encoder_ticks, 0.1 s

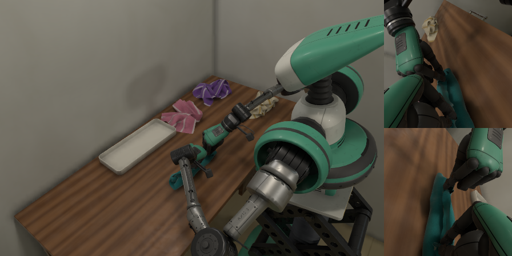R joints 65 41 -81 126 33 -57 19, 418 25 838, 29 -3 -96, 42 90 10, 0, tips 14 39 125, 17 51 126, 6 45 63, -10 43 56, -22 42 51. L joints 28 62 -31 125 86 -58 -58, 414 138 853, 30 -9 -95, 5 100 -8, 0, tips 6 -44 124, 17 -48 125, 6 -45 63, -10 -43 56, -22 -42 51. Torso joints 222. Base. Camera -70 814 1708, 46 -63 -62, -83 -56 -4
2790,2517,1132,3479,2428,1397,2269,0,14,39,125,17,51,126,6,45,63,-10,43,56,-22,42,51,2363,2757,1696,3472,3022,1385,1387,0,6,-44,124,17,-48,125,6,-45,63,-10,-43,56,-22,-42,51,222,0,0,2048

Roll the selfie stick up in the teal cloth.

2782,2520,1129,3485,2408,1401,2275,0,18,60,117,20,31,117,6,45,62,-10,44,55,-22,42,51,2349,2766,1697,3480,3013,1400,1384,0,17,-62,117,21,-30,117,6,-45,63,-11,-44,55,-21,-41,51,222,0,0,2048
